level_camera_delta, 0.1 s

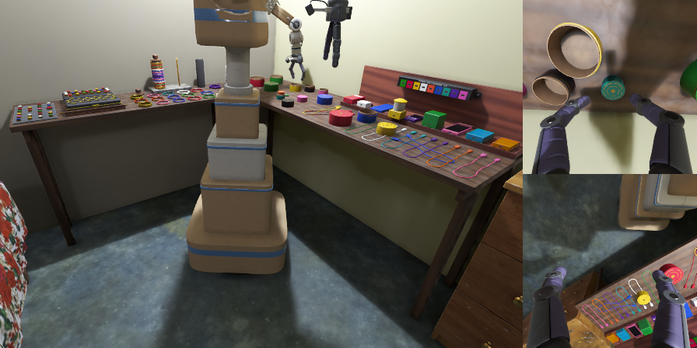R 206 107 899, 0 100 0, 2 0 100, 126, tips 0 -74 146, 0 74 147. L 240 343 1882, 15 98 12, -64 1 77, 58, tips 0 38 146, 0 -37 147. Base. Camera 1142, 1 49 87, 100 -3 0

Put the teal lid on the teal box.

R500500500500500500500i500500500 L505511512501500500499t500500500i500500500
